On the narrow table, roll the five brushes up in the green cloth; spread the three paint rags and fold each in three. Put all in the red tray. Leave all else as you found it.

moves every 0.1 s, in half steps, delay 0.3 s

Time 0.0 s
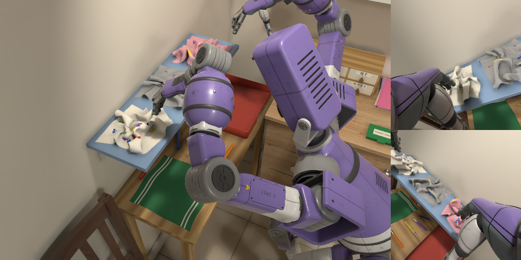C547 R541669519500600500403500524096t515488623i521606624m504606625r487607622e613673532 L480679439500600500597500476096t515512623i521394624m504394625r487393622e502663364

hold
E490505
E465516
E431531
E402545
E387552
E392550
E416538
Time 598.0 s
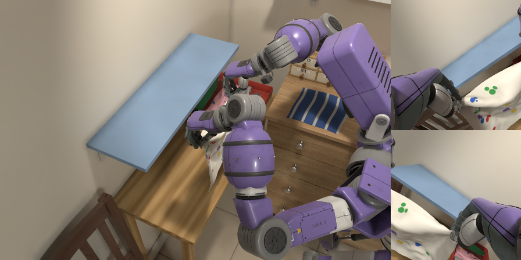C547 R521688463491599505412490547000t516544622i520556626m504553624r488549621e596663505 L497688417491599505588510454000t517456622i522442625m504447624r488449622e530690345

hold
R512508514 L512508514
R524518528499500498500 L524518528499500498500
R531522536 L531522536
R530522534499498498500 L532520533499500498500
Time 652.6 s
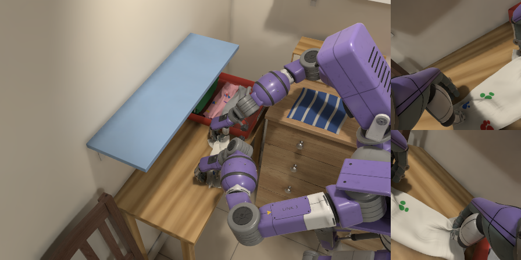C547 R513786502500600500402500519000t517545621i520560626m504556625r488552622e601710526 L501785455499600500598501481037t515479624i521427626m504427625r488427622e526731374

L500488500
L500494500499500498500
L500500500
hold
L501502502
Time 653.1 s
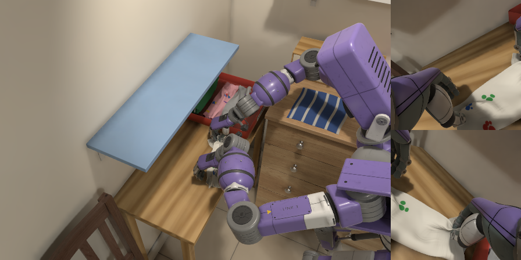C547 R513786502500600500402500519000t517545621i520560626m504556625r488552622e601710526 L502781455505600499598495481040t515481624i521426626m504426625r488425622e525729374

L504508503498502496500
L507516505498502492500
L507516505498502492500
L506514506499502494500
L502512504500502496500
L500512500
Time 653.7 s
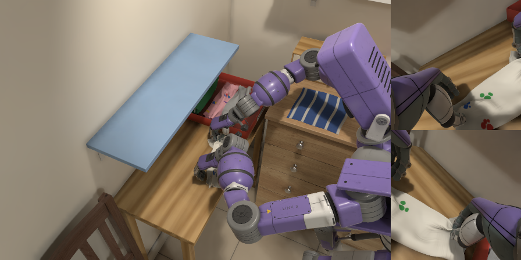C547 R513786502500600500402500519000t517545621i520560626m504556625r488552622e601710526 L503783456508600498598492480040t515481624i521426626m504426625r488425622e526729375

L500512500
L500510500
L500508500
L500508500
hold
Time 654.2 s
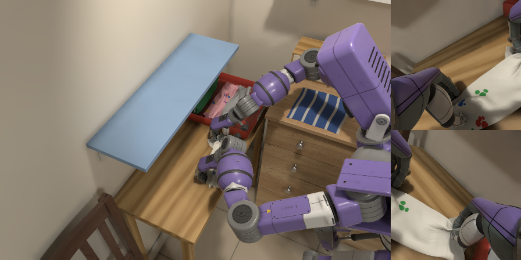C547 R513786502500600500402500519000t517545621i520560626m504556625r488552622e601710526 L503787456512599498597488479040t515481624i521426626m504426625r488425622e526731376

hold
L504506498499500503500
L504506498500500504500
L502506499501500506500i500499500
L502506499501500506500
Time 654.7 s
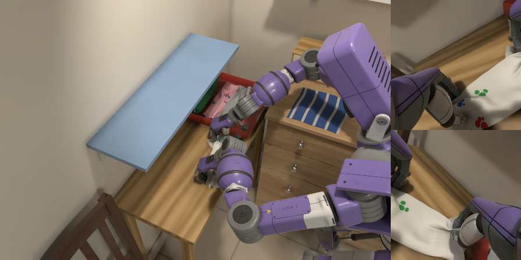C547 R513786502500600500402500519000t517545621i520560626m504556625r488552622e601710526 L503787457511599498597489479040t515481624i521427625m504426625r488425622e526731376

L502504499500500504500i500498500
hold
hold
L502504499t500497500i500500501r500505500
L504504498499500498500t501490499i500505500m500503500r500506500
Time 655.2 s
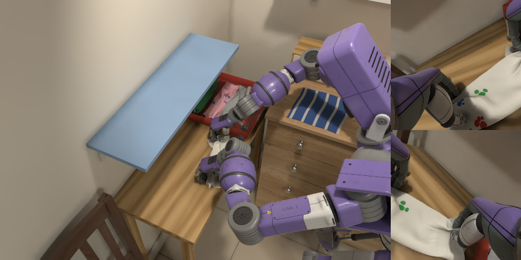C547 R513786502500600500402500519000t517545621i520560626m504556625r488552622e601710526 L503788457505600499598495479040t515481624i521426625m504426625r488425622e527732376

L505504497t502481496i500510498m500506499
L505504497498500496500t502481495i500512497m500507498r500503500
L506504499t502478492i500514496m500509497r500504500
L504502500t501484494i500511497m500508498r500505500
L504500500501500497500r500504500
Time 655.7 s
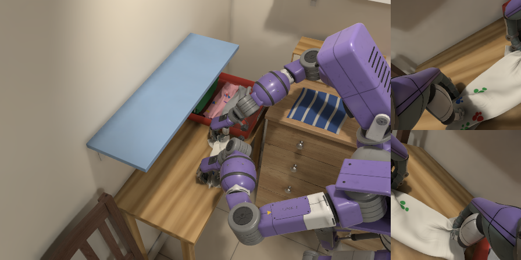C547 R513786502500600500402500519000t517545621i520560626m504556625r488552622e601710526 L504788456505600499598494479021t516467622i521433624m504430624r488431622e527732375

L504498498500500496500t500492497i499508498m500504500r500504500
L504500498t500491497i499509498m500504500r500504500
L504500500498500496500t500490497i500510498m500504500
L504500500499500494500t501489496i500511497m500505499r500503500
L504500500t501487495i500512497m500506499r500503500
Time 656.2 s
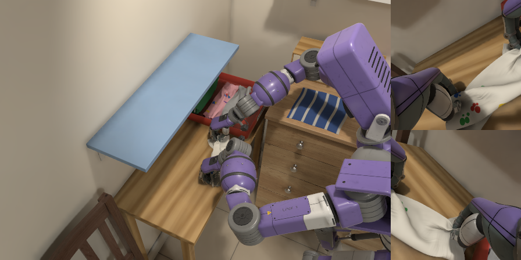C547 R513786502500600500402500519000t517545621i520560626m504556625r488552622e601710526 L505788456508600498597492479001t517455619i521440623m504439623r488437622e527732375

L504502498498500496500i499513496r500503500
L505502497t501486494m500506499r500503500
Lt501485493i499514495m501506498r500503500e497494499
Lt501484493m501506498
Li500515495r500502500
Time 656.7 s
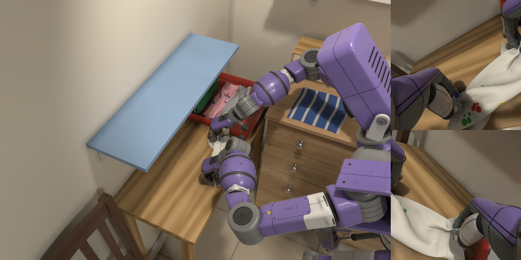C547 R513786502500600500402500519000t517545621i520560626m504556625r488552622e601710526 L507788456512599497597488479000t517455620i521440624m504441624r488442622e527732376

Lm500507498
Lt501483492m500507497
L501504502i499516494m500507497r500501500
Lm500507497
Lr500501500
Lt500482492
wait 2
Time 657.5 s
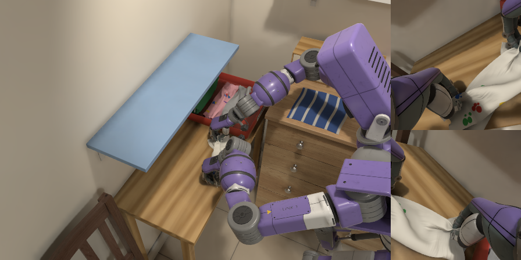C547 R513786502500600500402500519000t517545621i520560626m504556625r488552622e601711526 L507788456512599497597488479000t518456621i522441625m504442625r488446622e526731376

R500490500500504500500e497488499 L496492502502502504500t501481491i498516494m501508496r500501500
R499480498500506500500 L490482503502504508500
R498474496501508502500 L487474505503506510500
R499476498501508502500 L487474505503506510500t501481491i499517493m500507497
R498478501499508503500 L484474504503506510500
R499478498498508501500 L484476504503506510500
R497478499501506502500 L481476506503506510500r500501500
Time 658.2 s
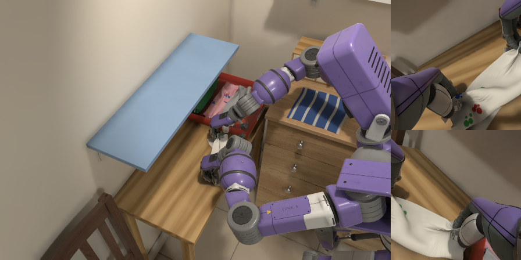C547 R513782501499600501403499524000t517545621i520560626m504556625r488552622e601708526 L505784456506600499597494475000t517456621i520441625m504443625r488447622e526730375

R496478500501506502500 L478478505502508508500
R496478500501508502500 L475480504501508506500
R495478498502508504500 L473480505501508506500
R495482498502508504500 L474482507503508505500
R494486501501508502500 L474486507503506505500m501507497
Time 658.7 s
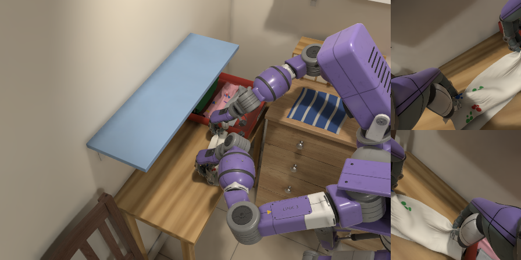C547 R512775501497600501405497531000t517545621i520560626m504556625r488552622e601706526 L499777458498600501595503469000t517455621i519441625m504443625r488448622e525728374

R487500505500506500500 L471496509502506504500e497490504
R481514506500506500500 L466508512500506500500
R477522508499506498500 L464514513499506498500
R475524509499506498500e476508481 L464516513499506498500
R475524509500506500500 L466516512500506500500
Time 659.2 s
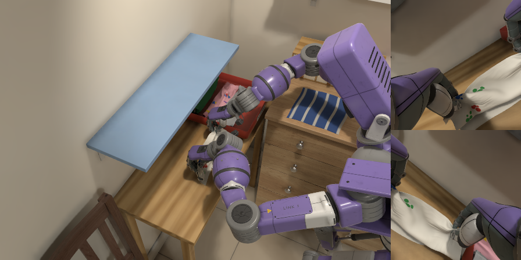C547 R509773502496600502407495537000t517545621i520560626m504556625r488552622e600705525 L491774460494600502593507463000t517455621i519441625m504444625r488448622e524725373

R476524511500506500500 L466516514500506500500
R482524510499504498500 L470516512500506500500
R485520506499504498500 L476516511
R487520505499504498500 L478516510499502498500
R489522504499502498500 L478514510499502498500
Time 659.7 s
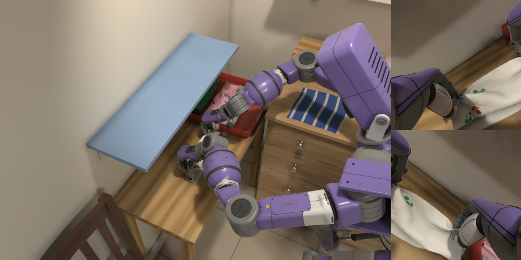C547 R503779504497600501410497542000t517545621i520560626m504556625r488552622e594708521 L481779464495600502590505457000t517455621i519441625m504444625r488448622e524726378

R489520506499502498500 L480514509500504500500
R489518504499502498500 L483514507
R495512503499502498500 L491508505
R498504501
L500500500500500500500
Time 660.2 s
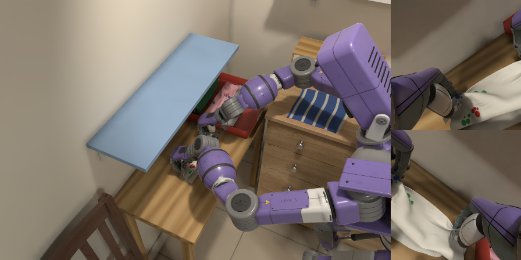C547 R499785506499600500411499545000t517545621i520560626m504556625r488552622e591712517 L475783466496600501589504455000t517455621i519441625m504444625r488448622e525727383

hold
R500498500
R500496500 L508490498502500504500
R498494501 L518480495504500507500
R498492501 L522478490504500507500e495488473
R500492500 L523478492504500507500e496488475
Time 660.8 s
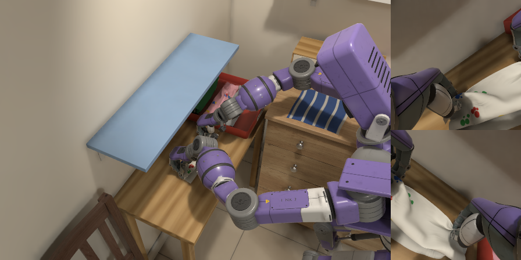C547 R499786506500600500411500546000t517545621i520560626m504556625r488552622e590713516 L475783467496600502589504455000t517455621i519441625m504444625r488448622e525727384

R500494500 L521478493504500507500
R499494498 L523484492504500507500
R499494498 L523488492504500507500
R499496498 L524492489505500509500
R499496498 L527492490505500509500
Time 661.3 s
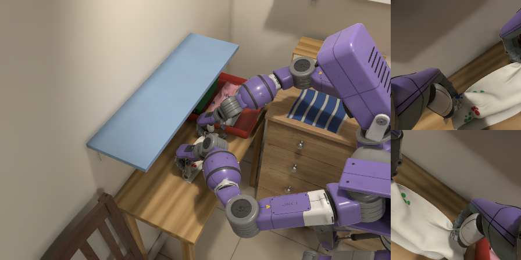C547 R499784506500600500411500546000t517545621i520560626m504556625r488552622e590712516 L481777465489599506588512455000t517455621i519441625m504444625r488448622e524726378

L526494488504500507500
R499498498 L524496489504500507500
L522498490504500507500
L517504493503500505500
L511510494
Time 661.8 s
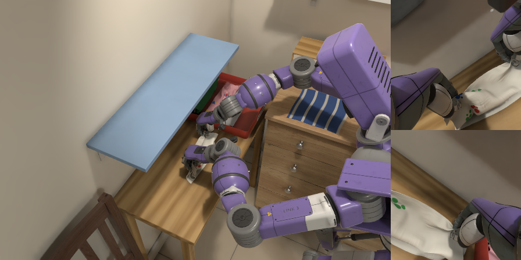C547 R498783506500600500411500546000t517545621i520560626m504556625r488552622e590712516 L487775462482598509587520456000t517455621i519441625m504444625r488448622e525727371

R500502500 L505516497501500502500
R501502502 L505518497
R501502502
hold
L500500500
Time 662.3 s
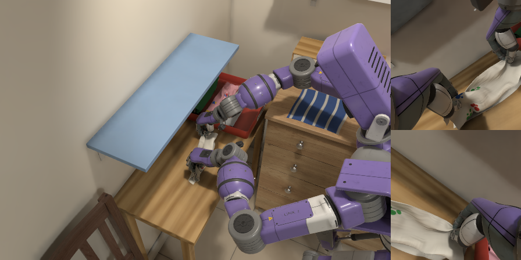C547 R498783506500600500411500546000t517545621i520560626m504556625r488552622e590712516 L490777461477597512586525456000t517455621i519441625m504444625r488448622e526730368

hold
R502498499
R510490497501500502500 L497494499498500496500
R519480494502500504500 L496486500496500493500
R526476493502500504500e518476520 L494480501496500493500
R525474491502500504500 L496482502496500493500
R525474491502500504500 L496482500496500493500e492478507
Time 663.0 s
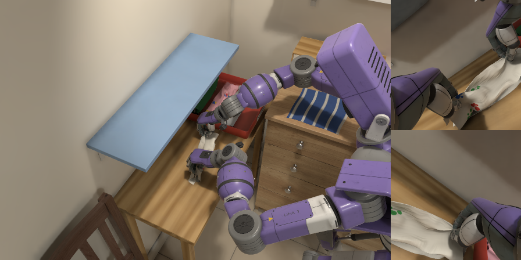C547 R500782505499600500411499545000t517545621i520560626m504556625r488552622e591711517 L490777460479597511587524456000t517455621i519441625m504444625r488448622e526730368

R527476490502500504500 L497482499495500491500
R528474489 L504478498496500493500
R531472490 L511480496497500495500
R532474487500500500500 L516480491498500496500
R532474487 L518480490498500496500
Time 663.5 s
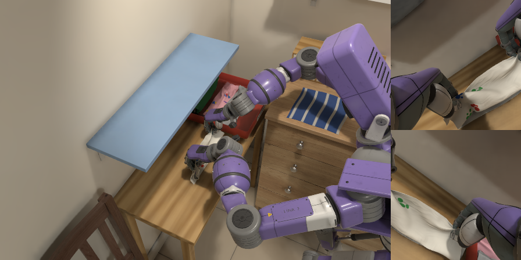C547 R507775503495600503411494545000t517545621i520560626m504556625r488552622e596706522 L490772460486599507588515455000t517455621i519441625m504444625r488448622e525725370

R532474487 L520478491498500496500
R534474486500500500500e517480511 L523478492497500495500
R534474486501500502500e520478512 L525478491
R532476487e515480508 L522480490498500496500
R519484492e509488504 L514488492
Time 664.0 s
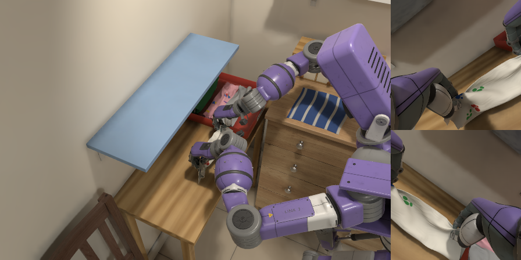C547 R516767499494600503411494546000t517545621i520560626m504556625r488552622e602702527 L495766458490599505589511455000t517455621i519441625m504444625r488448622e524722368

R505496497
L500502500
hold
hold
hold
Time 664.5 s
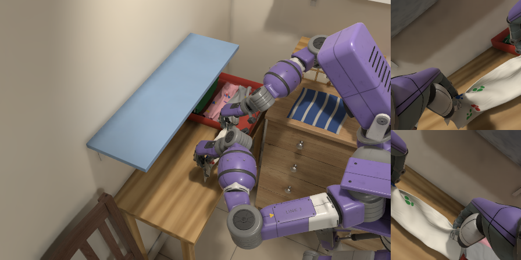C547 R521763497494600503411493545000t517545621i520560626m504556625r488552622e606698529 L499763456492600504589509455000t517455621i519441625m504444625r488448622e524720367

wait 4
R514488517 L514488517499502498500
R527476533 L528476535
R535474543 L535472543499502498500
R536476546 L536476544499502498500
R538484550 L537486551499502498500
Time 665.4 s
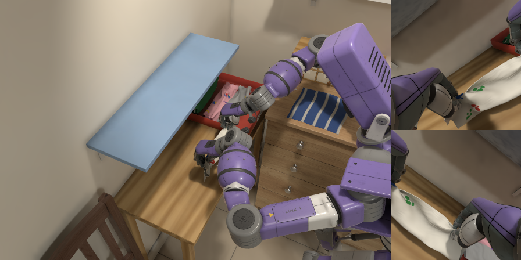C547 R521763497494600503411493545000t517545621i520560626m504556625r488552622e607698530 L499763457492600504589509455000t517455621i519441625m504444625r488448622e524720368

R540494558e562496521 L540492558500504500500e499494562
R545498566e568496520 L545494566e502490572
R546496568 L546496568500502500500
R543496567 L546496568500502500500
R544498569 L546500568500502500500
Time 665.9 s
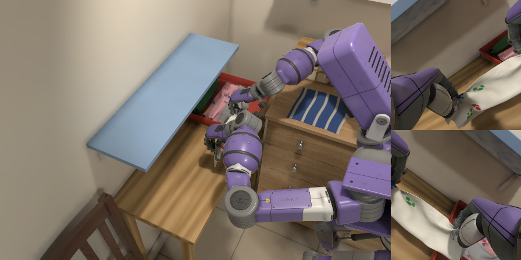C547 R532757512494600503411493545000t517545621i520560626m504556625r488552622e623696536 L510757471494600504588507452000t517455621i519441625m504444625r488448622e523718383

R544498567 L543500566500502500500
R543498566 L542498564500504500500e522494565
R541500562 L541498562e524494560
R537502560 L539500559e526494561
R536502558 L536502558500502500500
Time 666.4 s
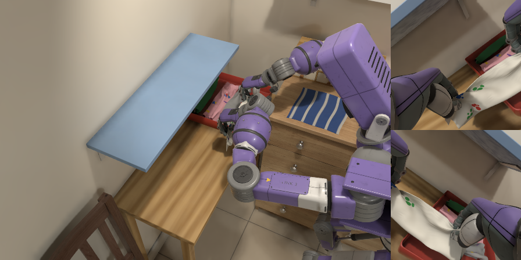C547 R544756529494600503411493545000t517545621i520560626m504556625r488552622e642698540 L522756488494600503587507451000t517455621i519441625m504444625r488448622e527718403

R536502558e539504497 L536502558
R535502556e538502498 L535502556503504501500
R531504554e532504496 L533504553e529478548
R529504550 L530506547500502500500e528478544
R527504542 L527504542500502500500
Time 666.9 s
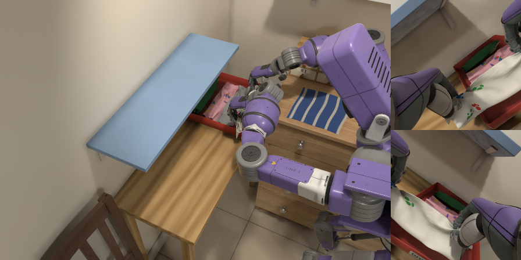C547 R556757547494600503411493545000t517545621i520560626m504556625r488552622e655700540 L533756506494600503586506449000t517455621i519441625m504444625r488448622e535717420

R522512531 L522512531
R514524522 L514522522
R509530516 L509530516
R509532513 L507532512
R507520508 L507520508
